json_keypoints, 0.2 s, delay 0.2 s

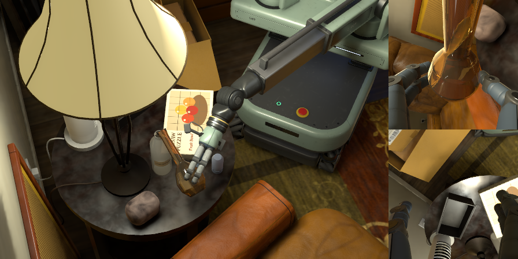R 521 -422 789, 0 0 -100, 0 100 0, 126, tips 0 -75 146, 12 74 147, -12 74 147. L 893 -81 732, 90 -5 -43, -43 -25 -87, 68, tips 0 46 146, 12 -39 147, -12 -40 147. Camera 1704 341 2279, -51 -26 -82, -44 90 -1
{"right": {"points": [520.4, -422.4, 908.6, 520.9, -495.4, 788.6, 520.7, -349.3, 788.7], "thumb": [0.0, -74.9, 145.6], "index": [11.5, 73.6, 146.7], "middle": [-11.5, 73.6, 146.7]}, "left": {"points": [784.5, -75.3, 783.6, 873.9, -92.0, 693.6, 911.6, -70.0, 770.5], "thumb": [0.0, 45.8, 145.5], "index": [11.5, -39.2, 146.7], "middle": [-11.5, -40.3, 146.8]}}

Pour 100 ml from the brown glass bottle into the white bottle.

{"right": {"points": [520.2, -422.3, 908.8, 520.7, -495.4, 788.8, 520.5, -349.3, 788.7]}, "left": {"points": [782.7, -75.2, 800.4, 883.3, -75.7, 725.5, 907.9, -70.3, 794.6], "thumb": [0.0, 16.3, 140.4], "index": [11.5, -17.7, 142.6], "middle": [-11.5, -19.0, 143.5]}}
